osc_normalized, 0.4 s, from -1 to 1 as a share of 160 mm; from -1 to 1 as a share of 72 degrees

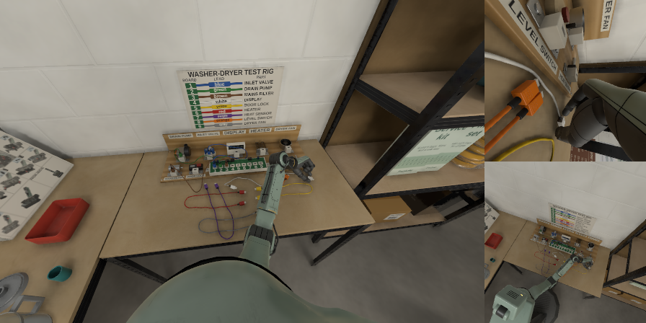R 527 -525 836, -49 -54 -68, 73 -69 1, 15, tips 19 32 149, 20 80 150, 8 52 90, -13 48 80. Base. Head -17 46. Camera 107 -24 1516, 67 -20 -72, -29 -96 0

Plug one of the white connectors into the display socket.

[0.000, 0.000, 0.000, 0.000, 0.000, 0.000, 1.00, 0.002, 0.051, -0.013, 0.008, -0.052, -0.012, 0.002, -0.008, -0.023, 0.000, 0.000, -0.022, 0.000, 0.000, 0.000, 0.000, 0.000]
